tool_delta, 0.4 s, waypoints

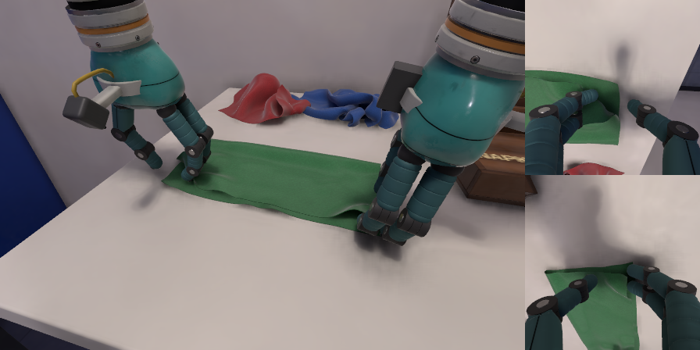R 124 171 200, -7 97 22, -40 18 -90, 36, tips 0 -27 146, 12 26 146, -12 26 146. L -118 172 281, 5 98 19, -97 0 26, 36, tips 0 27 146, 12 -26 147, -12 -26 147. Base. Head 14 34. Camera 195, 0 57 82, 100 0 0

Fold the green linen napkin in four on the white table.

R500501498500501500501t500500500i500500500m500500500 L501499498499499499501t500500500i500501500m500500500 B501499499 E500499
